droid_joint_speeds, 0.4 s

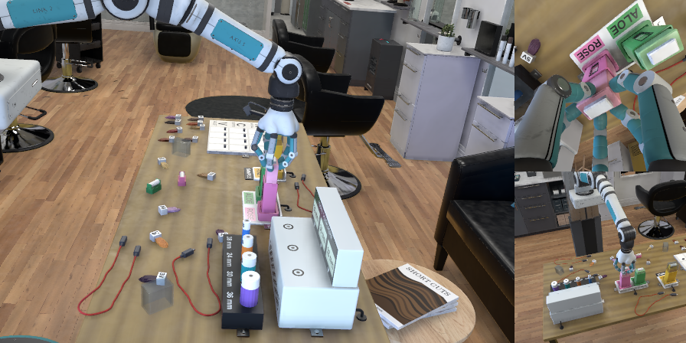R joints -3 68 49 0 65 7, 774 39 164, -3 0 -100, 100 -8 -3, 26, tips 0 -23 146, 30 -10 146, 11 17 145, -12 17 145, -30 -10 146. Torso joints 846. Camera 517 -1210 703, 16 90 -41, 99 -13 8

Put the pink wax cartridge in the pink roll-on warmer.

[0.00, 0.14, -0.06, 0.00, -0.08, 0.00, 0.93, 0.000, 0.000, 0.000, 0.000, 0.000, 0.000, 0.003, 0.002, 0.003, 0.000, 0.000, 0.000, 0.000, 0.000, 0.000, 0.000]
